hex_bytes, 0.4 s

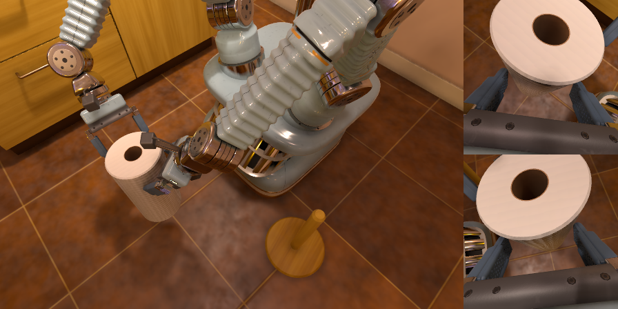R -249 558 358, 41 75 -52, -79 1 -61, 94. L -165 558 299, -62 76 22, 32 -1 95, 94. Camera 1018, 0 85 52, 100 0 0

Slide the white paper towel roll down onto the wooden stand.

BC06C28268AA80876B0007427D641188780C74E000
